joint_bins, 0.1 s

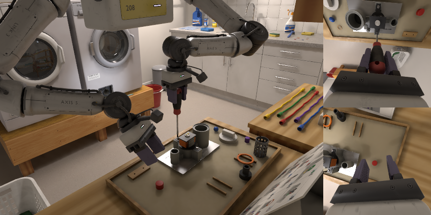R joints 7 56 -57 123 7 -49 -132, 348 -225 163, 55 25 -80, 42 -91 0, 46. L joints 55 14 -100 124 52 -95 -76, 246 -15 240, 0 0 -100, -11 -99 0, 33. Torso joints 748. Base. Camera 761 -579 570, -65 62 -43, 70 71 -4

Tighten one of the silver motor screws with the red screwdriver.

128 128 128 128 128 128 128 125 126 128 128 126 126 128 135 0 128 128 128 128
